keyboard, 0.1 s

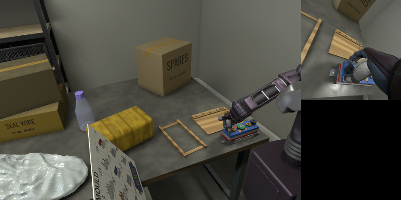R 320 668 793, 0 100 0, 7 0 100, 35, tips 12 15 104, 20 63 106, 6 63 105, -8 33 54, -18 32 49. Base. Camera 741, -4 52 85, 100 7 0

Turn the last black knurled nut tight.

> d2 q6 x1
